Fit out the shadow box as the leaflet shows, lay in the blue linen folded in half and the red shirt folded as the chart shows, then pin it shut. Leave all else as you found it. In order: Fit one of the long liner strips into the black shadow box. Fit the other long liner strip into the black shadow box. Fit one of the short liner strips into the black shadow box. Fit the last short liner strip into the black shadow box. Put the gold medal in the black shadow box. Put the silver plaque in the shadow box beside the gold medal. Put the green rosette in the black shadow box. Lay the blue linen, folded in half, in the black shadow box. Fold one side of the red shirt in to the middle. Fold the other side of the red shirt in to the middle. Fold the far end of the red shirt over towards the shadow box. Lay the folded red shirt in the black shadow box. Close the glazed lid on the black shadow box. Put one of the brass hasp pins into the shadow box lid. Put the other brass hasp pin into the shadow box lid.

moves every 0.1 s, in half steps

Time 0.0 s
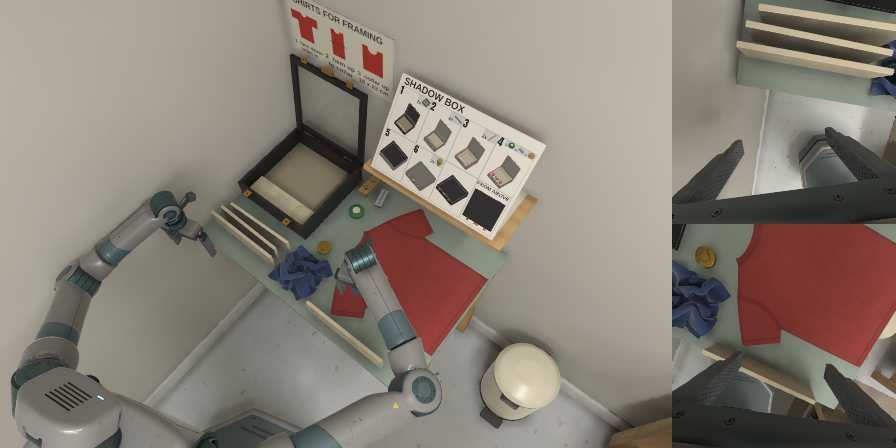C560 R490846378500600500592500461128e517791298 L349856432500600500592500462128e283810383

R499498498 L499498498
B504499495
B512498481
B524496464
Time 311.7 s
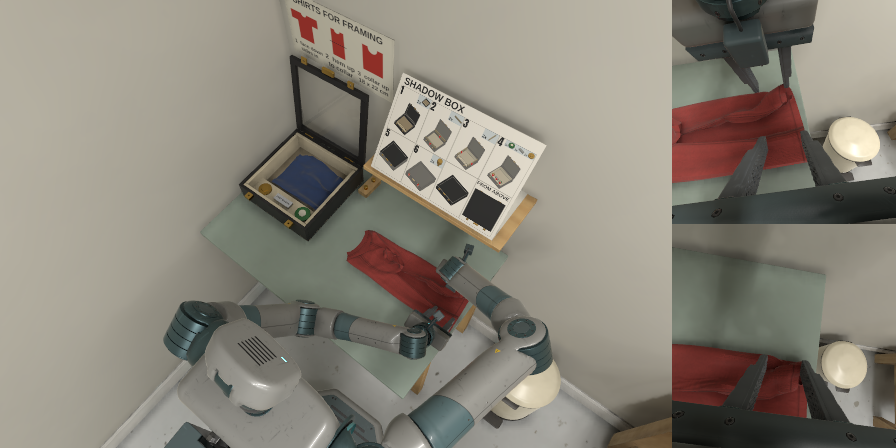C560 R569882402522594526577500436052e576768318 L552881374544573553577500436052e442847364

R498532501 L508530499
R498528501 L505526502
R496520500 L500520500
hold
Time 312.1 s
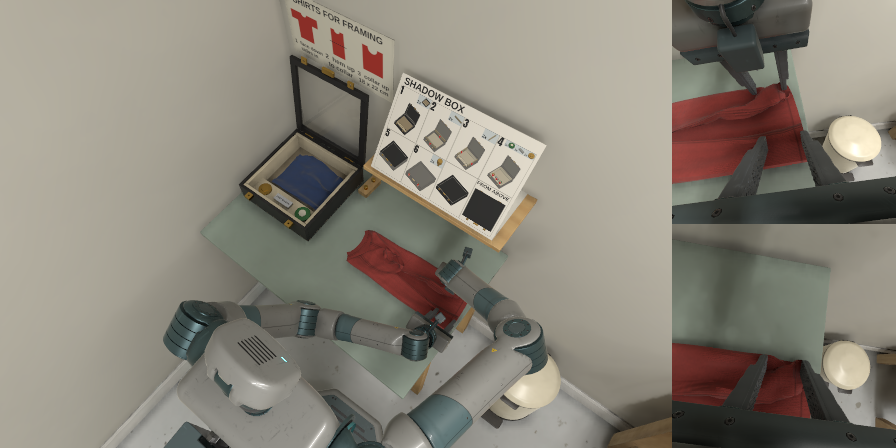C560 R569886402522594526577500436052e575772319 L553886375544573553577500436052e442846363

L497500499
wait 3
L498498501
R496496500
L498498501
hold
hold
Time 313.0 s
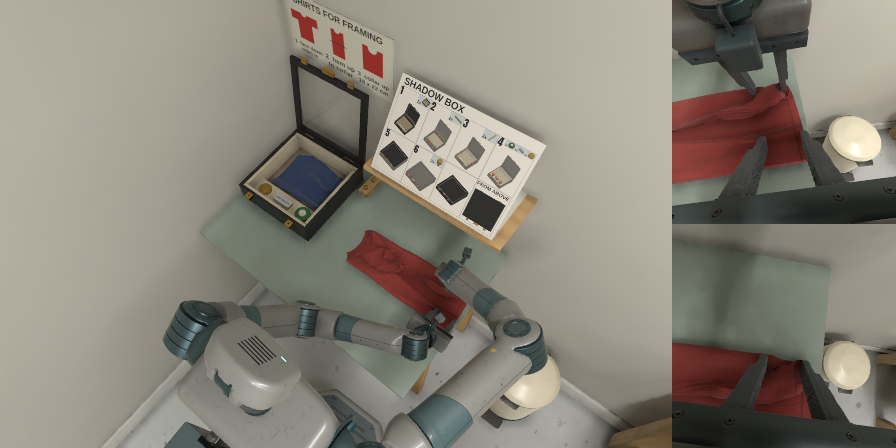C560 R569886402522594526577500436052e575772319 L553886375544573553577500436052e442846363

hold
L498498501
R497500499 L498500501
R497502499 L498502501
R497504499
L498502501
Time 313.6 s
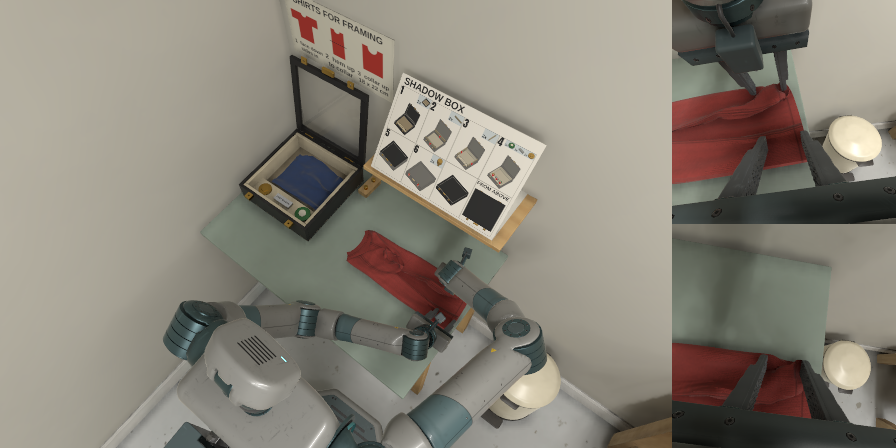C560 R569887402522594526577500436052e575773319 L553886375544573553577500436052e442846363

hold
R496500500500500500494 L496502501500500500493
R494502500 L494502502
R490502502500500500494 L493502503500500500495
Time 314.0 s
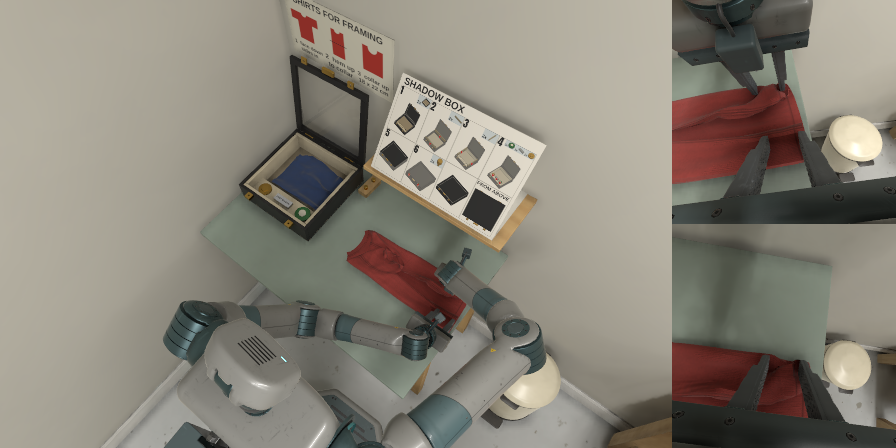C560 R568888402522594526577500436040e574773319 L553887375544573553577500436040e442846363

R491500504 L491500505
R491500504500500500494 L491500505502500499494
R491500504 L491502505
R491502504500500500495 L493502505500500500494
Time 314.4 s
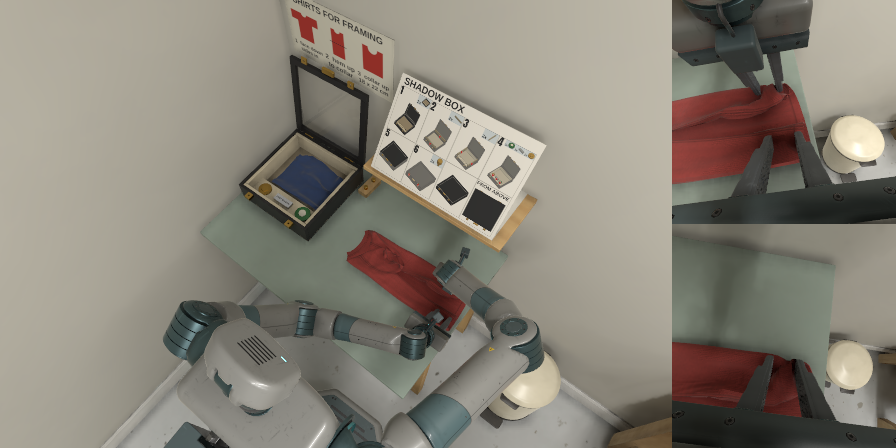C560 R567888403522594526577500436029e574774320 L552888376544572553577500436028e441847363

R491502504 L491500505
R491502504502500499493 L491500505500500500494
R491500504 L491502505
R491500504499500498495 L491504505500500500494
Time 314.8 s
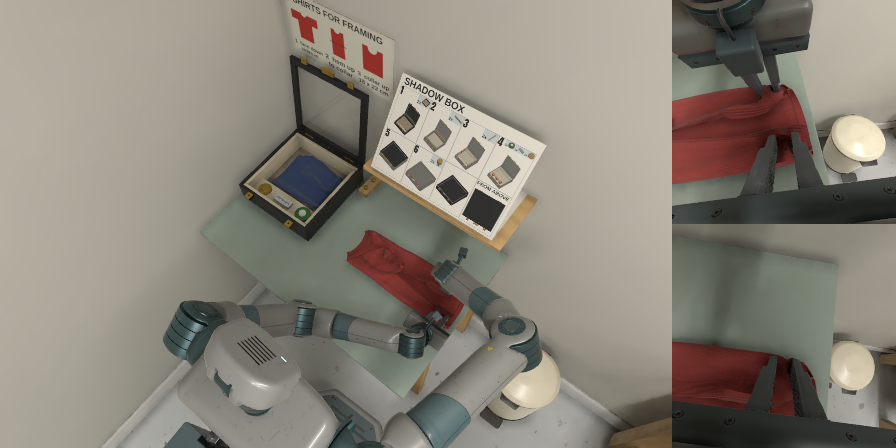C560 R566889403522594527577500436017e573774321 L551888377544572553577500436016e440847364

R491500505 L491502505
R491502505500500500493 L491502505500500500494
R491502505 L490504508
R491502504500500500497 L490504508500500500497
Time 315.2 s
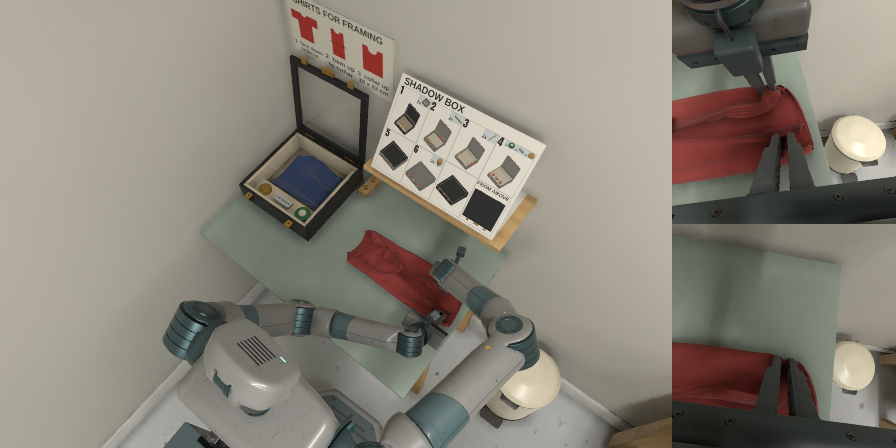C560 R565889404522594526577500436007e572775322 L550888378544572553577500436006e439847365

R491502504 L490504508
R489504504 L490504508500500500495
R489504506 L489506506
R489502504 L491506505
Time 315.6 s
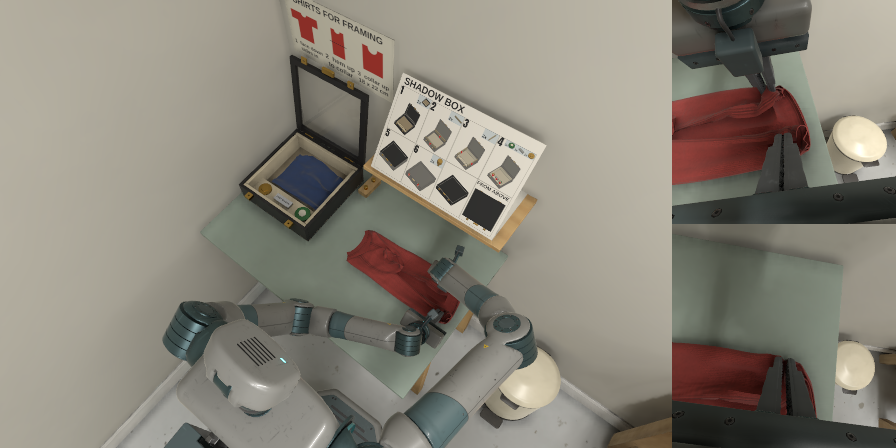C560 R564889405523594526577499436007e571775323 L549888379545572553577500436002e437848365

hold
hold
hold
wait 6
R494496502501500502500 L493496503499498503500
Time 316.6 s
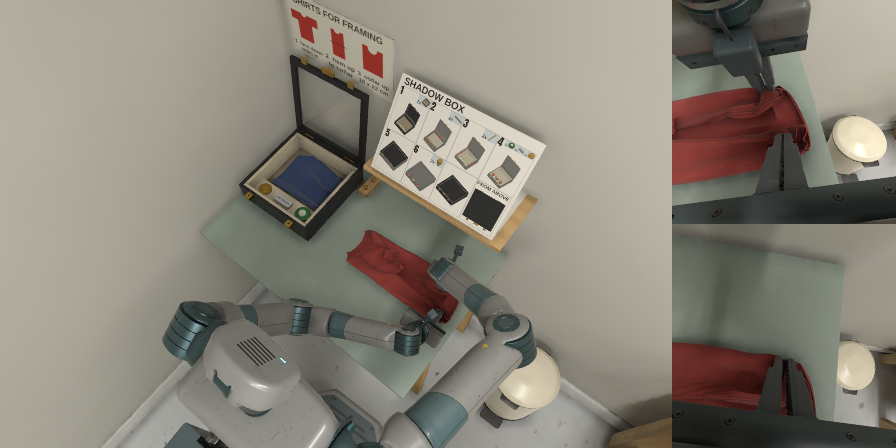C560 R564889405523594526577499436007e571775323 L549888379545572553577499436002e437848366

R494486502 L491488505
R494478502 L493478505
R494470502 L493468505499500503500
R493464503503500501495 L493462503
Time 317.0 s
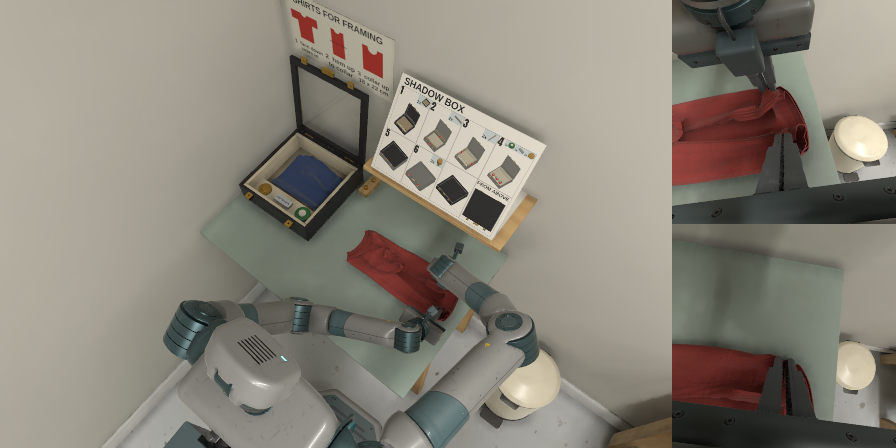C560 R563885406522594526577500436005e572773323 L548885380544573553577500436002e437847366

R491462504503498503500 L491458504
R489460506505498502500 L488456507
R488458509506498504500 L485454510501500497500
R486458509506498504500 L483454513501502497500e492492524
